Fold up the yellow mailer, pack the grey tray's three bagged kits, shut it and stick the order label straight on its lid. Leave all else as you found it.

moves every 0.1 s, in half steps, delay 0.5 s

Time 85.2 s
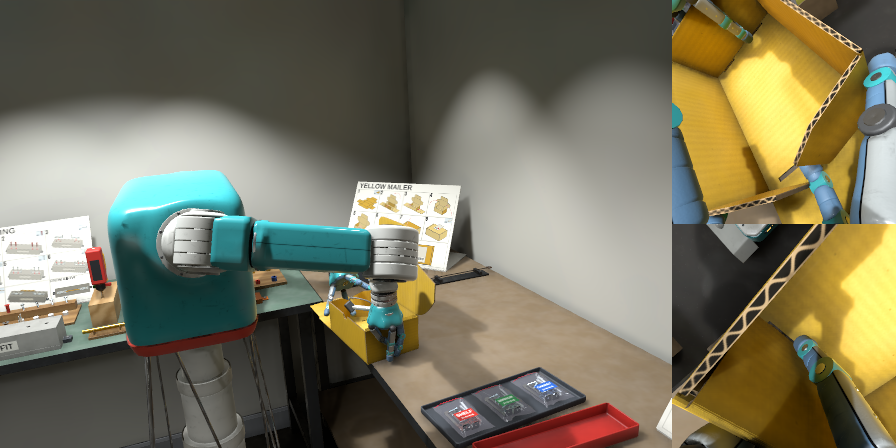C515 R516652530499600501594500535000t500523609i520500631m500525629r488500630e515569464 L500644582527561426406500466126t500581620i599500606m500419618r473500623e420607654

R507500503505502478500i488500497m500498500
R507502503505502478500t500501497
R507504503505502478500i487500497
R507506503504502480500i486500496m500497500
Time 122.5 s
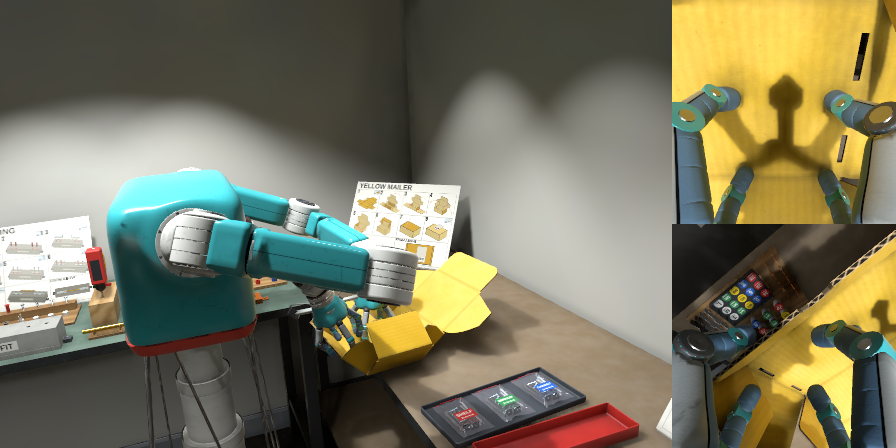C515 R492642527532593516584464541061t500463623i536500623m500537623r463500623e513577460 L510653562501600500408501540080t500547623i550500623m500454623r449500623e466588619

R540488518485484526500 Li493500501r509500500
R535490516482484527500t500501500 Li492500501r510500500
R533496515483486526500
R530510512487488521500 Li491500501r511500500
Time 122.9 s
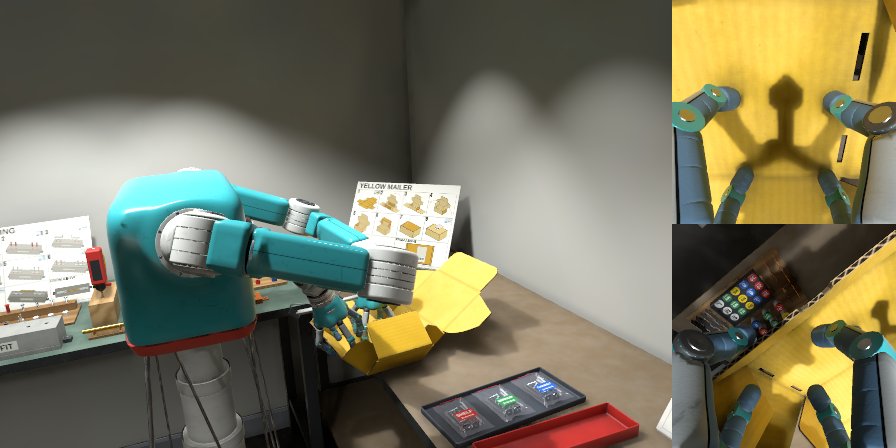C515 R493642528529595515584468544061t500463623i536500623m500537623r463500623e513574460 L510653562501600500408501540080t500547623i550500623m500453623r449500623e466588619

R524532505493494512500t500503499 Li490500501r512500500
R517548500e496522511 Lr513500500
R512556496497500501500t500505499 Li489500500r513500500
R510554497 Li488500500
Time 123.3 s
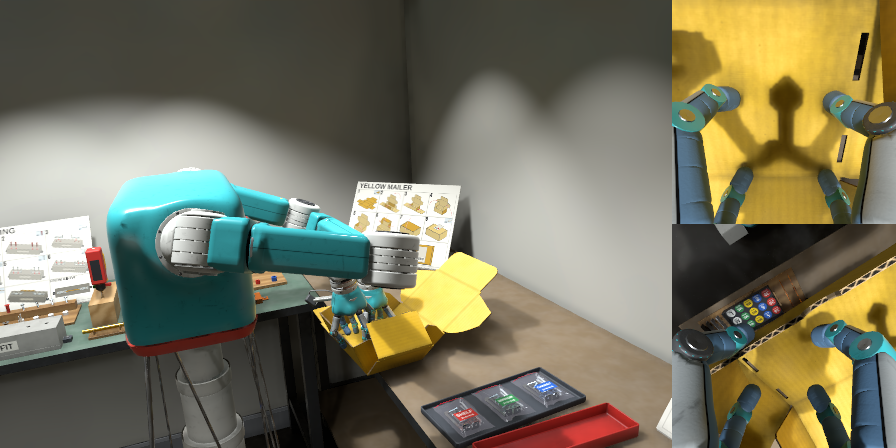C515 R501640532509599505582490556062t500461624i536500623m500537623r463500623e515569462 L510653562501600499408501540080t500547623i550500623m500453623r449500623e466588619

R507546499500500500500t500506499
R504534500 Li488500500r512500500
Rt500505500
Rt500504500i501500500 Li490500500
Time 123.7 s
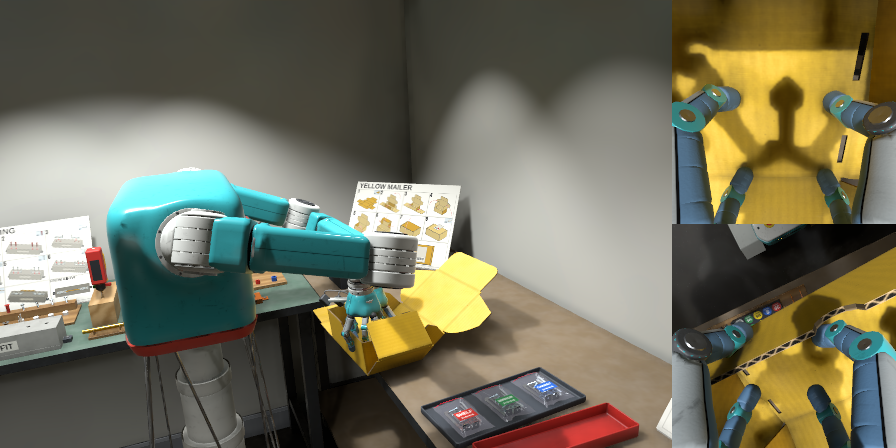C515 R505649533500600500580500560063t500460623i536500623m500537623r463500623e514573465 L510653562501600499408501540080t500547623i550500623m500453623r452500623e466588619

Lt500501500r507500501
hold
Ri502500501 L498504506r506500501
Rm500500501 L498476506501498503500
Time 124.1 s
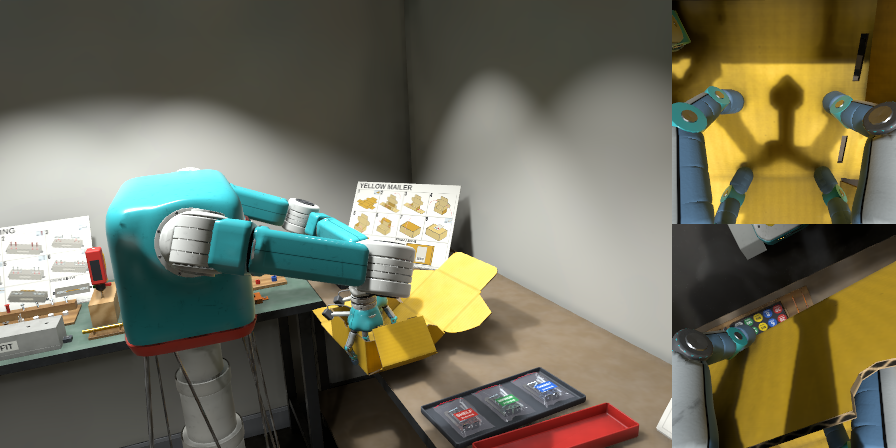C515 R505654533501600500580499560060t500463623i536500623m500537623r463500623e513576466 L510653561501600499408501540080t500546623i546500623m500453623r456500623e466588619

Ri502500502 L497444503i495500501r503500501
L497420503500498500500i505500500r496500500
L491414511498498499500i508500500r493500500
Ri503500502 L484414524496496500500i508500500
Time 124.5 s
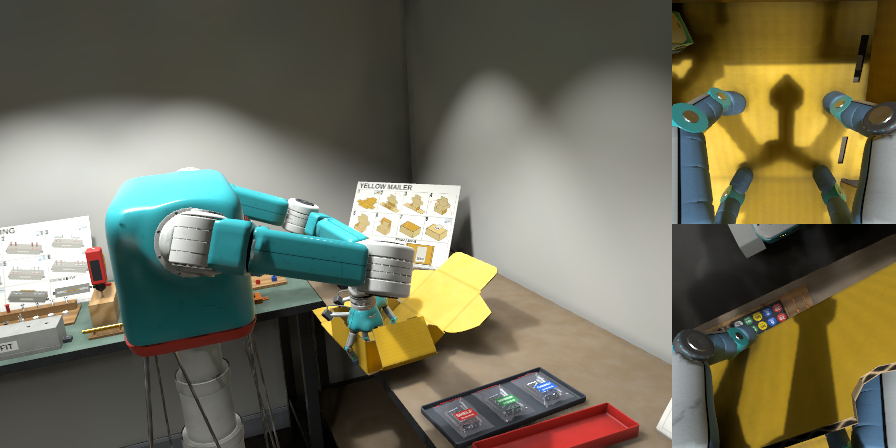C515 R505654533501600500580499560060t500463623i536500622m500537623r463500623e513576466 L510653561501600499408501540081t500547623i545500623m500453623r456500623e466588619

L477430540489492500500r496500499
L469456561481486499500e454492592
Rr500500501 L466480575473482498500e431506606
Ri504500502 L466490579469480496500r499500500
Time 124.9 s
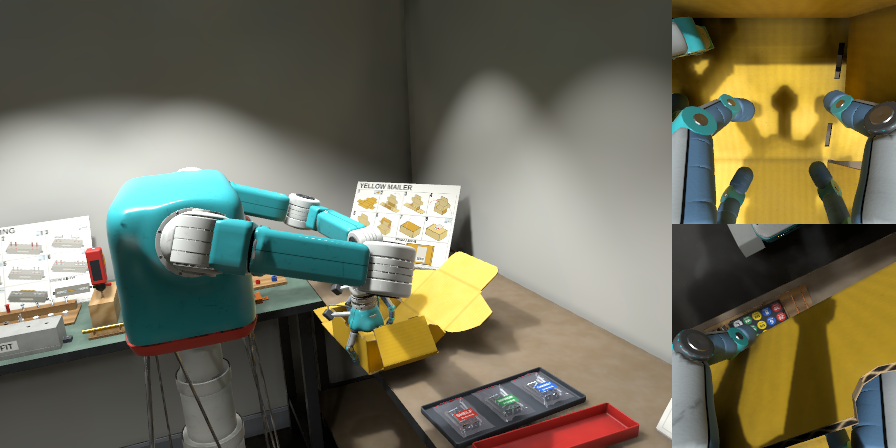C515 R505654533501600501580499560060t500463623i536500623m500537623r463500623e513576466 L508641562501600500408501538081t500547623i540500623m500453623r459500624e467581624

L471498572468480498500
L482508560467482502500
L494516547466484504500
L502520538467486506500
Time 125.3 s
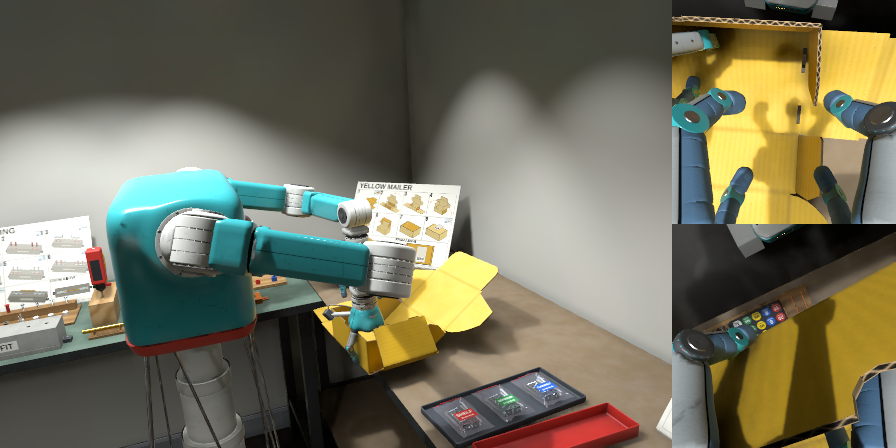C515 R505654533501600501580499560060t500463623i536500623m500537623r463500623e513576465 L502628573503599489405506531081t500547623i546500624m500453623r454500623e458579641

Ri505500502 L506524533467486508500
Rt500503499 L510528528466486510500
L514532523466488510500
L515532521467488508500
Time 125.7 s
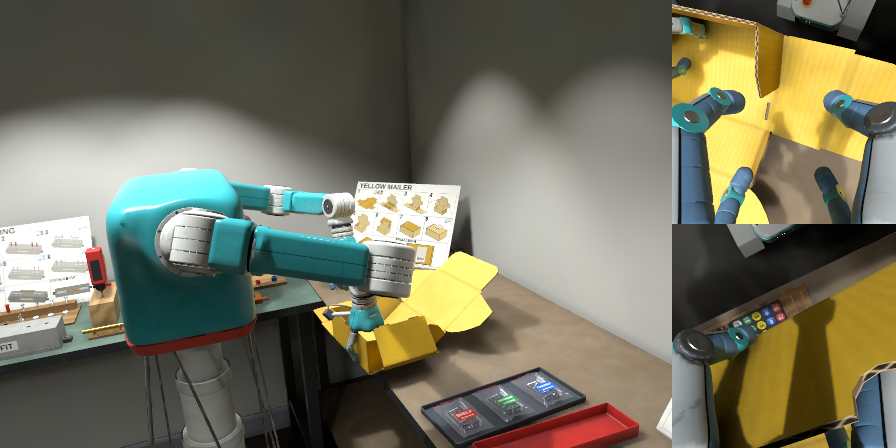C515 R505654533501600501580499560060t500463623i536500623m500537623r463500623e513576465 L497628586507594466402513515081t500547623i546500623m500453623r453500623e441583657

Ri506500502 L513532520467488508500
L513532520467488508500
L513528516471490508500
L508514507485494505500
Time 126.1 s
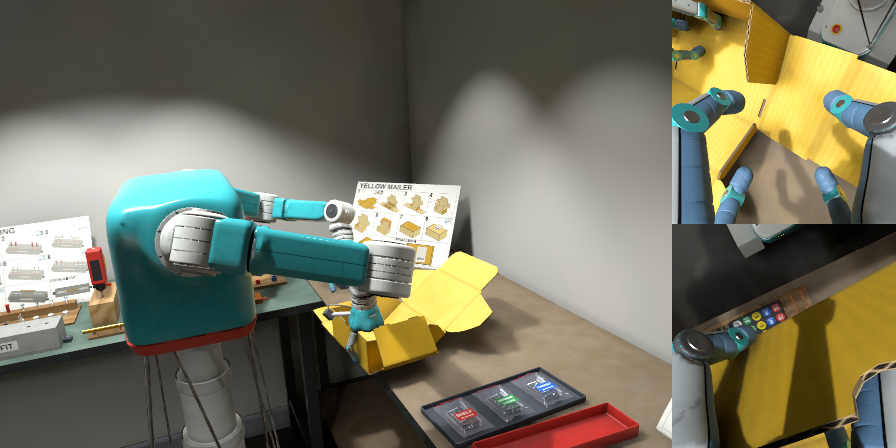C515 R505654533501600501580499560060t500463623i536500623m500537623r463500623e513576465 L498634593506583444400508502081t500547623i546500623m500453623r453500623e432590659

Ri507500502
Rt500503500
hold
hold
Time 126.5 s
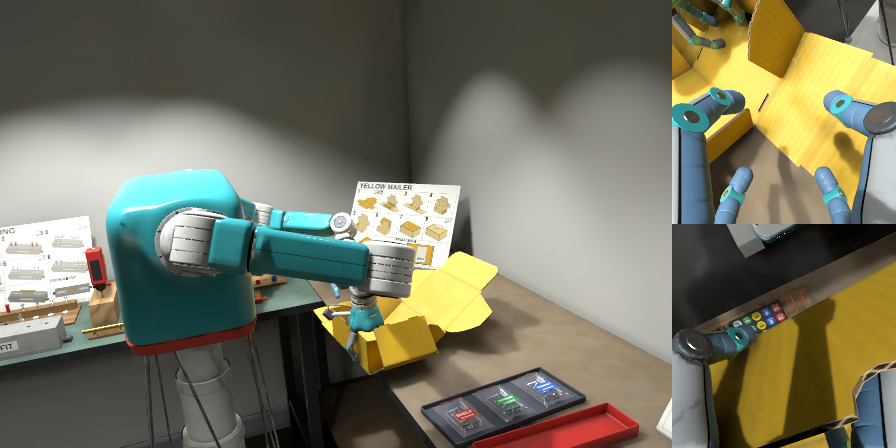C515 R506654533501600501580499560060t500463623i536500623m500537623r463500623e513576465 L501640597507567426400502492081t500547623i546500623m500453623r453500623e428598656

hold
Ri508500502 L504502501
hold
hold
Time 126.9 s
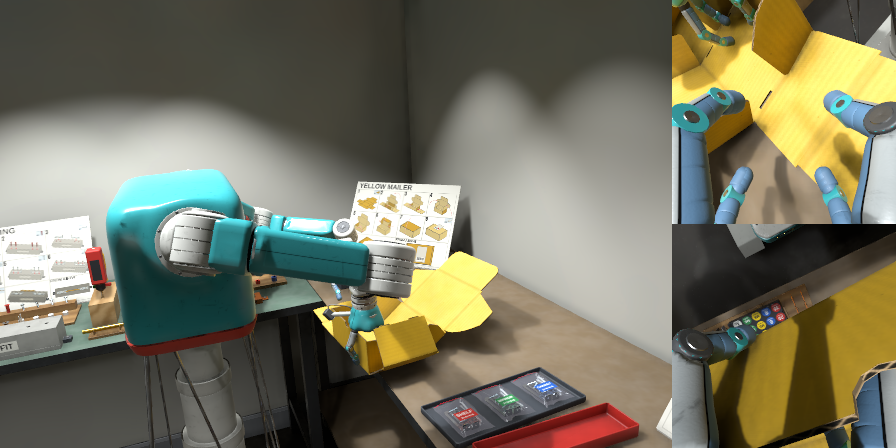C515 R506654533501600501580499560060t500463623i536500623m500537623r463500623e513576465 L502641597507564423400500490081t500547623i546500623m500453623r453500623e428599656

L503498499
hold
Ri509500502 Lt500509500i508500500m500491500r507500500
Lt500507502i509500501m500491501r510500502
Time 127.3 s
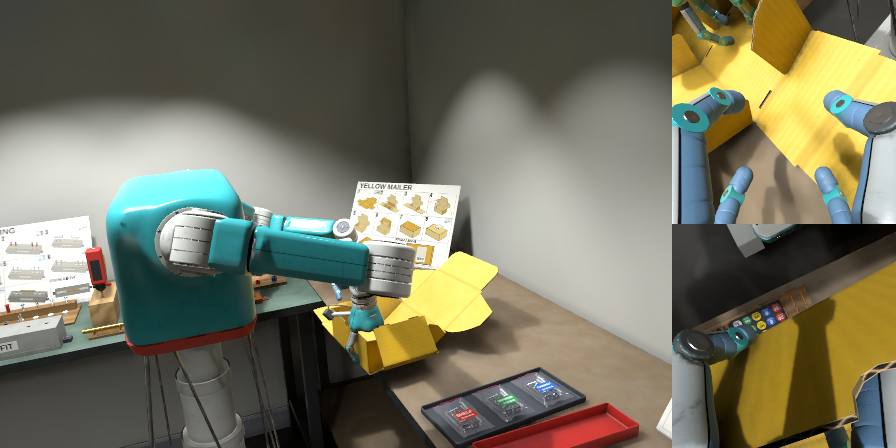C515 R506654533501600501580499560060t500463623i536500623m500537623r463500623e513576465 L502642597508564423400500490081t500547623i546500623m500453623r453500623e428599656

Lt500516499i517500498m500489500r507500503
Lt500520496i517500497m500490500r514500499
Ri510500502 Lt500520494i517500495m500491499r516500497
Rr499500501 Lt500515495i517500494m500492499r516500496
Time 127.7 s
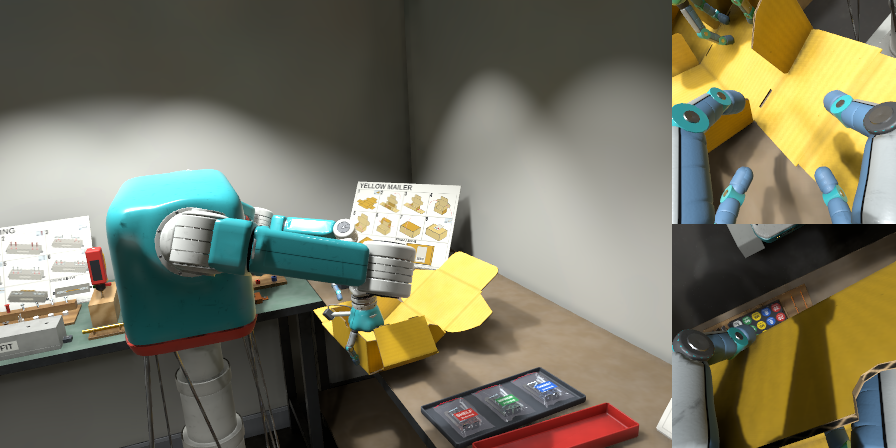C515 R506654533501600501580499560060t500463623i536500623m500537623r463500623e513576465 L502642597507564423400500490082t500548623i547500624m500453623r454500623e428599656

Lt500510496i517500493m500493499r513500497
Lt500508497i513500494m500494499r512500497
Lt500506497i510500495m500494499r511500497
Ri511500502 Lt500505498i507500496m500495499r511500497
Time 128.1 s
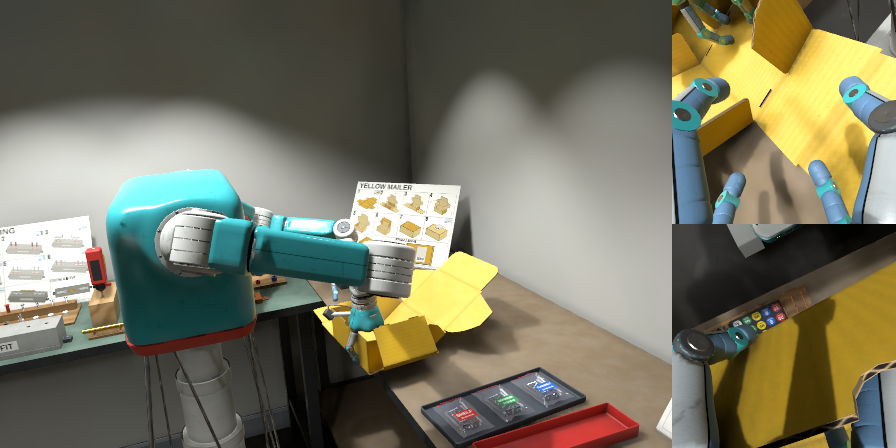C515 R506654533501600501580499560060t500463623i536500623m500537623r463500623e513576465 L502642597507564423400500490115t500568622i565500622m500440624r466500624e428599656

Lt500505498i506500497m500495499r511500497
Lt500504498i505500497m500495499r511500496
Lt500505497i505500497m500495499r511500495
L503500499t500505497i505500498m500495499r511500495
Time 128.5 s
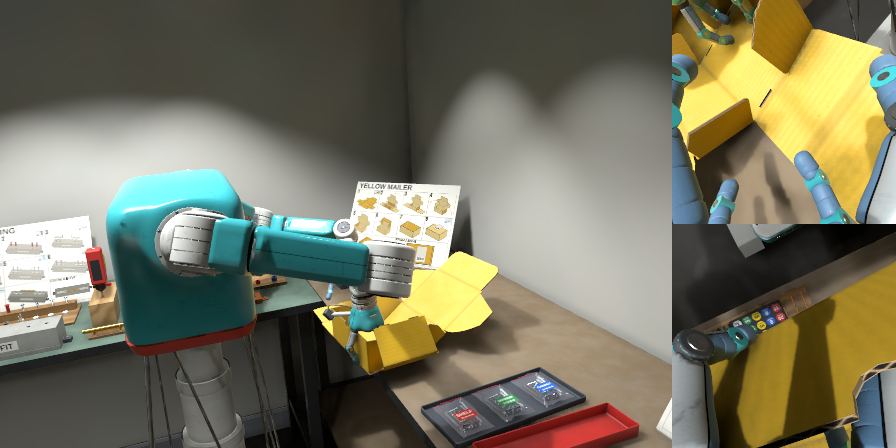C515 R506654533501600501580499560060t500463623i536500623m500537623r463500623e513576465 L502642597507564423400500490126t500582617i583500615m500431623r483500620e428599656

Ri512500502 L512510487492500499500i505500497m500497499r510500495
L522524472484500498500i505500497
L527530466479500498500i505500496
L527528466481500499500
